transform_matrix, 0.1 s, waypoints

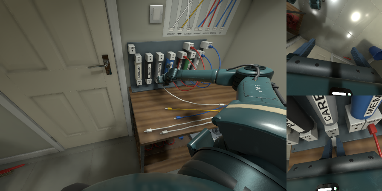R 570 -525 82, 71 -26 -66, -35 -94 -1, 14. L 301 379 210, 0 0 -100, 1 100 0, 110. Base. Head -34 38. Camera 101 -48 462, 65 -44 -61, -56 -83 0
right matrix: 0.615 -0.349 0.707 0.570 -0.238 -0.937 -0.256 -0.525 0.752 -0.011 -0.659 0.082; gripper: 0.014
left matrix: -1.000 0.007 0.002 0.301 0.007 1.000 -0.005 0.379 -0.002 -0.005 -1.000 0.210; gripper: 0.110
base: 0.000 0.000 0.000
head: -0.592 0.662

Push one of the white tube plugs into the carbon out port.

right matrix: 0.620 -0.349 0.702 0.575 -0.237 -0.937 -0.257 -0.527 0.748 -0.007 -0.664 0.083; gripper: 0.000
left matrix: -1.000 -0.002 0.000 0.301 -0.002 1.000 -0.002 0.379 0.000 -0.002 -1.000 0.210
head: -0.579 0.657
